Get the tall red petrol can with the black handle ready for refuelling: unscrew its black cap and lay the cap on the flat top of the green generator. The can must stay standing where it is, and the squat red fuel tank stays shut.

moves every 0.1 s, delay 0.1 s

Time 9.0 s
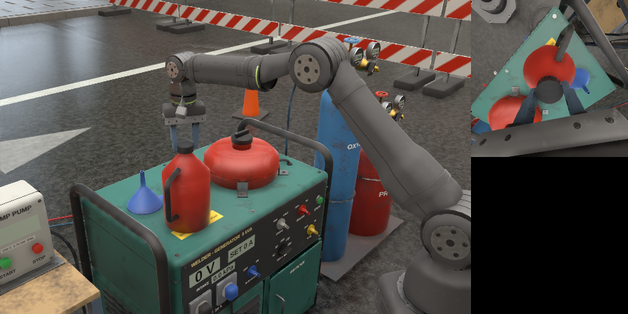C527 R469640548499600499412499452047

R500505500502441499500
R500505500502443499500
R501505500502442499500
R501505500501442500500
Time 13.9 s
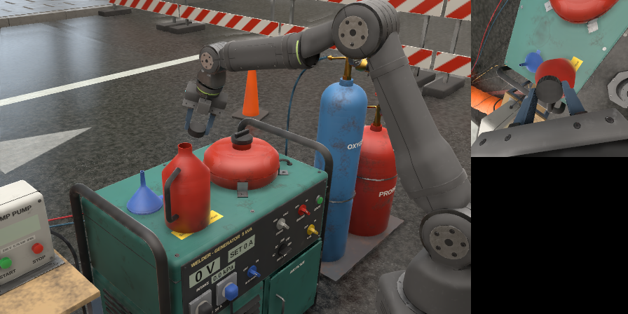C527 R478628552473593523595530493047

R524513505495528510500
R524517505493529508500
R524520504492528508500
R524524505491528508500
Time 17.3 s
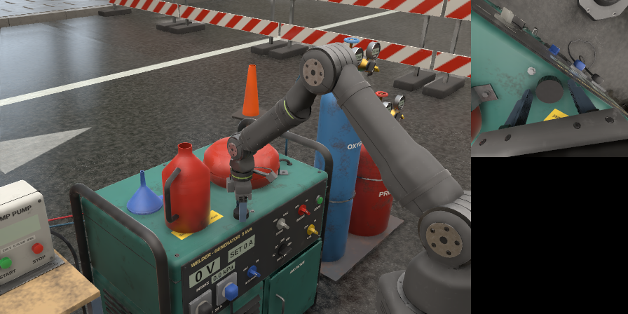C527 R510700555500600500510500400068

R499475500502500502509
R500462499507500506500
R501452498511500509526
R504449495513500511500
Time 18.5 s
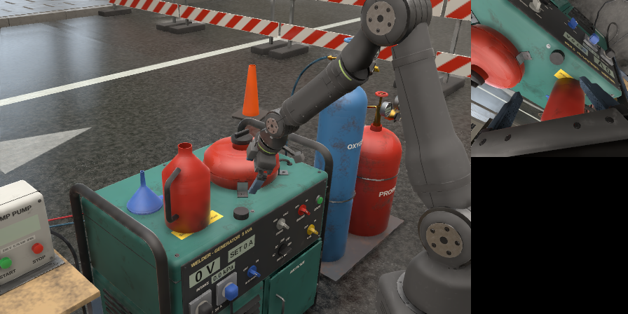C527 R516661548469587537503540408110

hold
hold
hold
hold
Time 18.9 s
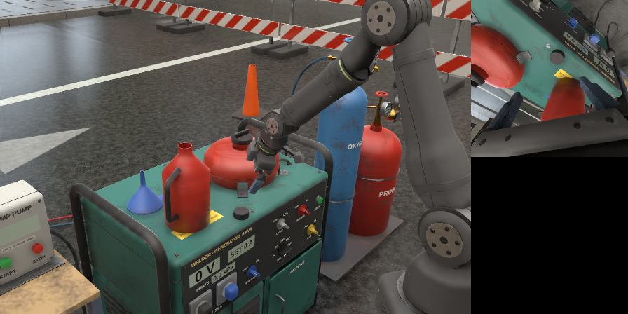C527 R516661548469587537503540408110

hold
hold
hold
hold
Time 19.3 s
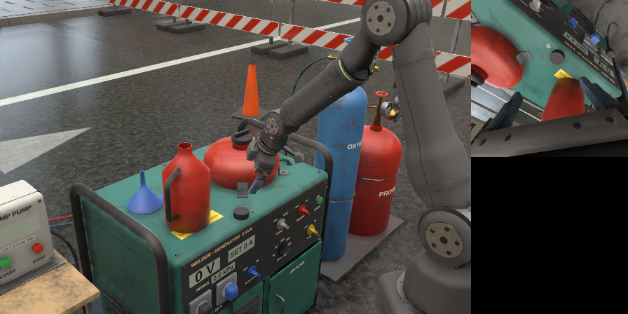C527 R516661548469587537503540408110

done
